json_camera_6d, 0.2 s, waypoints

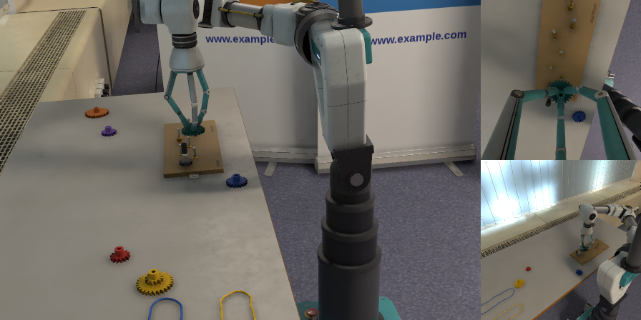R -121 -89 1646, 6 91 42, 97 6 -25, 13, tips 0 -13 199, 11 6 199, -11 6 199. Base. Camera 720, -5 -90 -42
{"arm": {"position": [-0.121, -0.089, 1.646], "rotation": [0.253, -0.418, 0.872, 0.966, 0.056, -0.254], "gripper": 0.013, "thumb": [0.000, -0.013, 0.199], "index": [0.011, 0.006, 0.199], "middle": [-0.011, 0.006, 0.199]}, "base": [0.000, 0.000, 0.000]}

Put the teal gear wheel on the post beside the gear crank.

{"arm": {"position": [-0.121, -0.073, 1.668], "rotation": [0.253, -0.417, 0.873, 0.966, 0.056, -0.253], "gripper": 0.000, "thumb": [0.000, -0.005, 0.197], "index": [0.003, 0.001, 0.196], "middle": [-0.002, 0.001, 0.195]}, "base": [0.000, 0.000, 0.000]}
